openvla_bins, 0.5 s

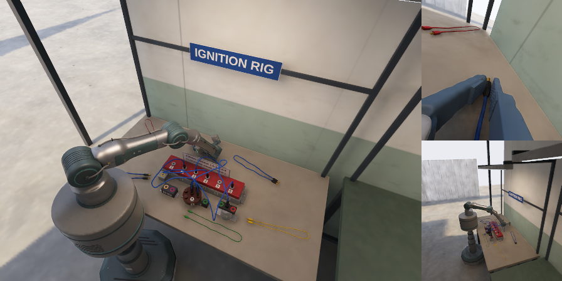R -110 10 1611, -54 -24 81, 78 -50 37, 12. Base. Camera 1179, 2 -70 -71

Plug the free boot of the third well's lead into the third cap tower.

129 98 98 126 129 124 0 128 128 128
